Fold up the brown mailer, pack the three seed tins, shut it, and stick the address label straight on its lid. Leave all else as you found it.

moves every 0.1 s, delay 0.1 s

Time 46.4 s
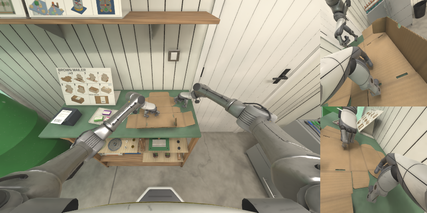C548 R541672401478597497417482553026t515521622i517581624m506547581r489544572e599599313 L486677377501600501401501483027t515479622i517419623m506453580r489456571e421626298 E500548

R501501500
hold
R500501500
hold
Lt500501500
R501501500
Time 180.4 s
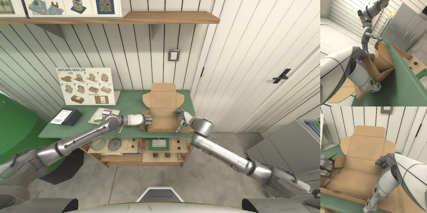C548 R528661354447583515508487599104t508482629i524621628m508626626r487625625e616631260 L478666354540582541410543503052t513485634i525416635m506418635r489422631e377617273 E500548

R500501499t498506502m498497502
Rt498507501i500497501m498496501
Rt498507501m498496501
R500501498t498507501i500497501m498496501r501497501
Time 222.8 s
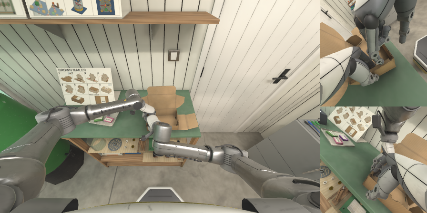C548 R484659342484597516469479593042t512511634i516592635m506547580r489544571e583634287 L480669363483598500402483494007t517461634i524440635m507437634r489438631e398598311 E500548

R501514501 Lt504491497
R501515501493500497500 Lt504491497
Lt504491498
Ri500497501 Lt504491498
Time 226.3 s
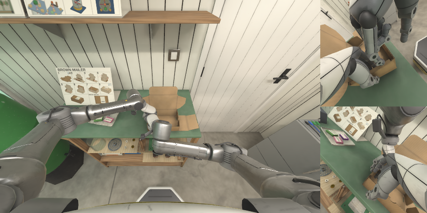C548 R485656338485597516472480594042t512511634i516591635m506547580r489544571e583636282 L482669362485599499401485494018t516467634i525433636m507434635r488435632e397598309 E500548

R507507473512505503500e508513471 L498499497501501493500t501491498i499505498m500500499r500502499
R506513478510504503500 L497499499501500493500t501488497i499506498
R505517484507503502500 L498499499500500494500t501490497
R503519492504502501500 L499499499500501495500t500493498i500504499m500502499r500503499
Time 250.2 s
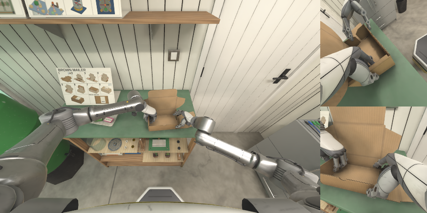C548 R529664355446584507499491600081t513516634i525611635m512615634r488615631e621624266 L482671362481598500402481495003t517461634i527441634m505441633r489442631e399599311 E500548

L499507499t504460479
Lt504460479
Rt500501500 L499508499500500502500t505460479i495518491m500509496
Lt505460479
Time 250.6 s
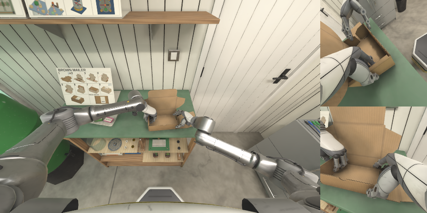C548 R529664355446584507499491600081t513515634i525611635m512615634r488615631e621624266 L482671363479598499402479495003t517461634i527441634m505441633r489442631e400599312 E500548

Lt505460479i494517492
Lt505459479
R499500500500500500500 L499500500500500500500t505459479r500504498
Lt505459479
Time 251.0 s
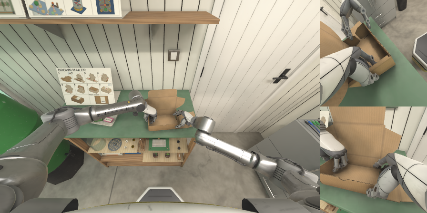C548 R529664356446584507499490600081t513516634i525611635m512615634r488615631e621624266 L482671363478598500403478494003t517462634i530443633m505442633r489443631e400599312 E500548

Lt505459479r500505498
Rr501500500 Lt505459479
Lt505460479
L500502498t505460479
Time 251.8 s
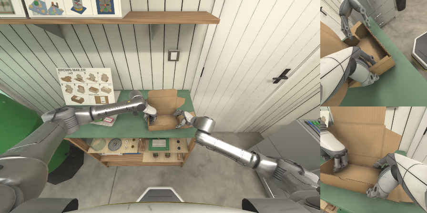C548 R529664355446584507499491600080t513517634i525611635m512615634r488616630e621624266 L482672363478597500403478495003t516462634i530443633m505443633r489444630e401599312 E500548

Rt500499500r502497501 Lt506459478
Lt506459479i493516493
R500502500498500501500 Lt505459479i495517492
Lt505459479
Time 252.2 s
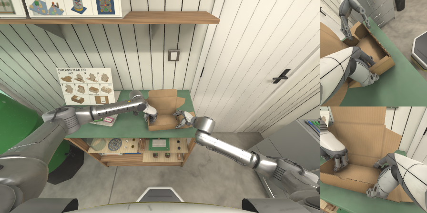C548 R529664355445584507499491600081t513516634i525611635m512615634r489616631e622624266 L482672363478597500403478496003t516462634i529443634m505443633r489444630e401599313 E500548

Lt506459478i493516492
Lt506458478i491514493
R499500500500500500500 L500500500500500500500t506458479
Lt506458479
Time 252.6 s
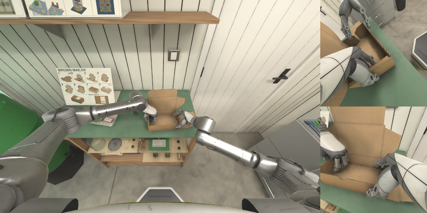C548 R529664355446584507499490600080t513516634i525611635m512615635r488615631e622624266 L482671363478597499403478495004t516462634i527442634m505443634r489444631e401599312 E500548

L500501500t505459479i494517492
Lt505460479r500505498
Lt505460479i498519491
L499502499t505460480i502519491
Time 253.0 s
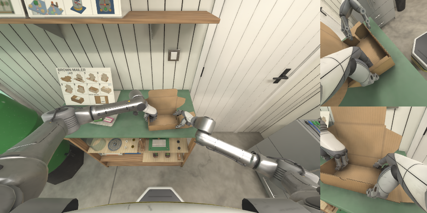C548 R529664355446584507499490600080t513516634i525611635m512615635r488615631e622624265 L482671363478598500403478495003t517462634i518442633m505442634r489443631e401599312 E500548

R499501499 L498506498t505460479
R499502498498500500500 L497510497499499501500t504460480
L497510496t504460480i496516493
L497510496499500501500t505459479i495516492
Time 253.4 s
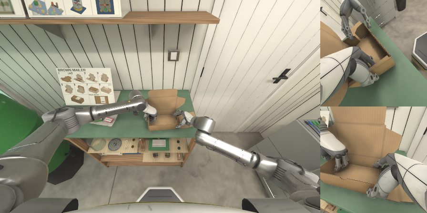C548 R529664355446584507499491600081t513516634i525611635m512615634r489615631e621624266 L482672363478598500403478494003t517462634i527443634m505443633r489444631e401599312 E500548

Lt505459479
Lt505459479
Lt505459479
L496508496499501499500t504465484i494512494m501506497r500503499
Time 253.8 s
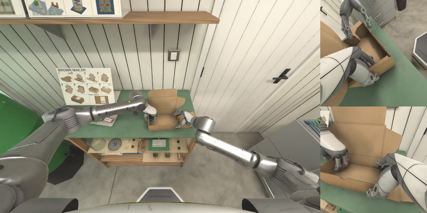C548 R529664355446584507499491600081t513516634i525611635m512615634r489615631e621624266 L482672363478598500403478494003t516462634i528443633m505443633r489444631e401599312 E500548

L496506497499501496500t503473490i495508497m501504499r500502499
L496504497499500493500t502480493i496505498m501502499r500501500
L496503498499500491500t501484495i498504499m500501500
Rr501499500 L496503498500500490500t501488497i499503499m500501500r500501499
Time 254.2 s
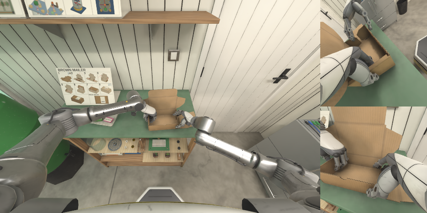C548 R529664355446584507499491600081t513516634i525611635m512615634r489615631e622624266 L482671363488599500401488495005t517461634i524441634m507441634r489442631e398600309 E500548

L496503498500500490500t501490497i500502499r500502499
Rm497498501 L496504498500500490500t500492498i500502499m500501500
L497504498500500490500t500494498r500502499
L497504498500500490500t500495499
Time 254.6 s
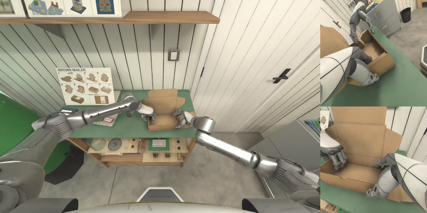C548 R529664355446584507499491600081t513516634i525611635m512615635r489615631e622624265 L482671363503600501400503496005t517461634i525439635m507440635r489441631e394603305 E500548

L497504498500499490500t500495499i499502500
L497504498500499489500t500495499r500501500
Rm497497500 L497503498500500490500t500495499
L497503498500500491500t500496499i500501499
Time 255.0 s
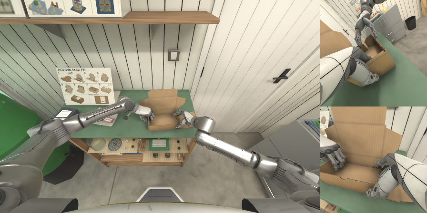C548 R529664355446584507499491600081t513516634i525611635m512615635r489615631e622624265 L481672363518598501402518495006t517461634i524439635m507439635r488440632e391606300 E500548

L498503498500500493500t500496499
L498503498500500495500t500496499
Lt500497499
Rm498498501 Lt500497499i500502500
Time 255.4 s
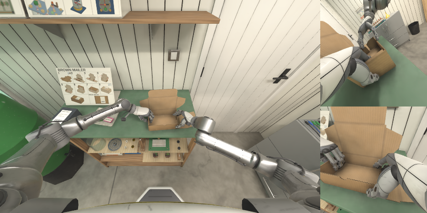C548 R529664355446584507499491600080t513516634i525611635m512615634r489615631e622624265 L481672362526597502403526496006t517461634i525438635m507439635r488439632e390608298 E500548

Lt500497499
Lt500497500
Lt500488496i499508497m499506497r500505498
Lt502475490i498515494m499510495r500507497
Lt504462481i496522490m499514493r501509496
Rr501500500 Lt504463481i496521490
Lt504463481
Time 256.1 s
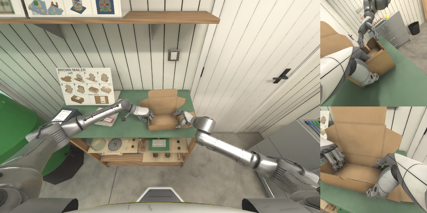C548 R529664355446584507499491600080t513516634i525611635m512615634r489615631e622624265 L481672362526597502403526496003t517460634i529440635m506440635r489440632e390608298 E500548

L499502498t504463481m500513493
Lt504463481
Lt504463481
Lt504463481
L499503498t504463481i492521490
Lt504463481
Lt505463481i492521489
Lt505463481
Lt505463481
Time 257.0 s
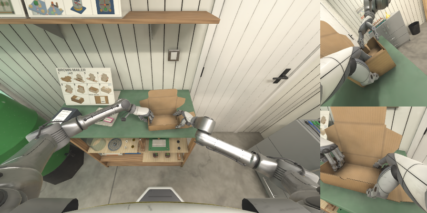C548 R529664355446584507499491600081t513516634i525611635m512615634r489615631e622624265 L481672363525597502403526495003t517459634i527440635m506440635r489440631e390608298 E500548

Lt505463481i494522489
Lt505463481
Lt505464481r500508497
L500503499500500501500t505464481m499514492
L500503499499499504500t504464482
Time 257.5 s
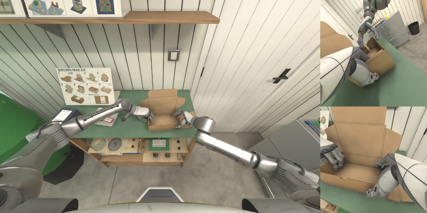C548 R529664355446584507499491600081t513516634i525611635m512615634r489615631e622624266 L481672363525597502403525496003t517459634i523440635m506440635r489440632e390608298 E500548

L501503499499499506500t504464482
L501504499499500507500t504464482
L501504499499500508500t504464482
L501504499499499509500t504464482
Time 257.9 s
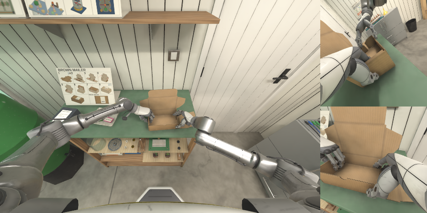C548 R529664355446584507499491600081t513516634i525611635m512615634r489615631e622624266 L481672363516599501401516496003t517459634i523440635m504441634r489441631e392606302 E500548

L501505500500499509500t504464481
L500505500500499509500t504463481e507493510
L500506500499499509500t504463481r500506498
Rr501499501 L500506500499499509500t504463481m501512494
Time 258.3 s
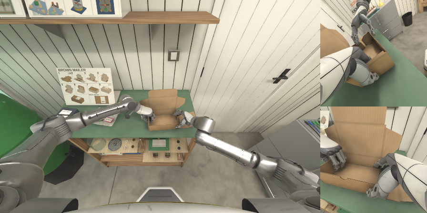C548 R529664355446584507499491600081t513516634i525611635m512615634r489615631e622624266 L482672363503600501400503496003t517460634i523441634m504441633r489442631e394602306 E500548

L499506500499500509500t504462480i498520490
L499507500499500508500t503462481
L499507500500499507500t503462481i497519491r500504498
Rr501499500 L498507499500499506500t503461480i495517492m501510495
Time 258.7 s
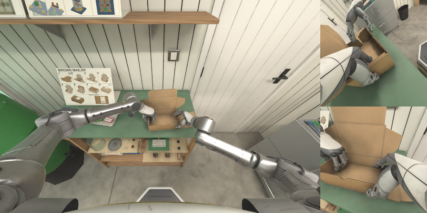C548 R529664355446584507499491600080t513516634i525611635m512615634r489615631e621624266 L482673363491600500400491496003t517461634i527443634m504443633r489443630e397601309 E500548

L497506499499500505500t504460480r500503499
Lt503461480r500503499
Lt503461480i497518491
Lt503461480m501510496
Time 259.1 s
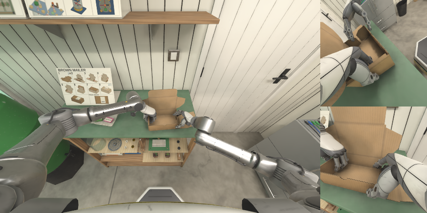C548 R529664355446584507499491600080t513516634i525611635m512615634r489615631e621624266 L482673363486599499401486496003t517461634i524442634m505443633r489443630e398600310 E500548

Lt503461480i498519491
R499498500499500498500 L497506500t503461480
R499493499499501493500 Lt503461480r500502499
R498488499499501489500 Lt503460480i496517492m498510496
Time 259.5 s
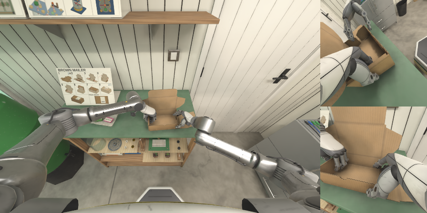C548 R529664355448585507499491600080t513516634i525611635m511614635r489615631e621623267 L482673363486599500401486496003t517461634i526442634m508442633r489443630e398600310 E500548

R497483499500500487500m499500500r501498500 L496506498500500500500t503460480
R496480497501498486500 Lt503461480
R495476495503495487500 Lt503461480i499519491m500510495
R488478490505492489500 Lt503461480m500510495
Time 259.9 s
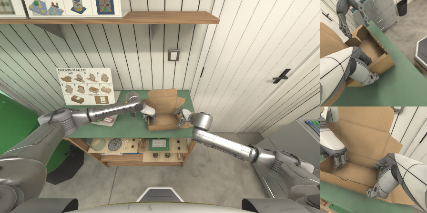C548 R529657354465593508496490599080t513516634i525611635m509613635r490613631e621619276 L482673363486599500401486496003t517461634i522442634m506442633r489443630e398600310 E500548

R478485485506489491500e494495517 Lt503461480
R471492482506488492500e490500515 L497506499t503461480r500502500
R470496481506488493500e487503512 Lt503461480
R475497484505490495500 Lt503461480
